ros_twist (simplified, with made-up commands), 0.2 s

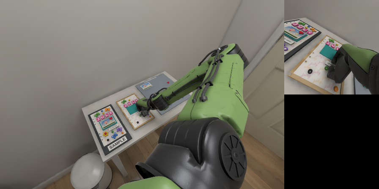R 360 -373 -1, 3 13 -99, 96 -28 0, 3, tips 18 33 106, 18 59 108, 7 43 71, -10 40 63. Base. Head -51 48. Camera 99 -62 624, 42 -52 -75, -78 -63 0

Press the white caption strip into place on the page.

twist: {linear: {x: 0.003, y: -0.005, z: 0.025}, angular: {x: -0.16, y: -0.02, z: -0.09}}
gripper: {position: 0.001}
thumb: {thumb_x: 0.000, thumb_y: 0.011, thumb_z: -0.006}
index: {index_x: 0.002, index_y: -0.005, index_z: -0.002}
middle: {middle_x: 0.000, middle_y: 0.000, middle_z: -0.010}
ring: {ring_x: 0.000, ring_y: 0.000, ring_z: -0.006}
cmd_vel: {linear: {x: 0.000, y: 0.000}, angular: {z: 0.00}}
head: {pan: 0.00, tilt: 0.00}
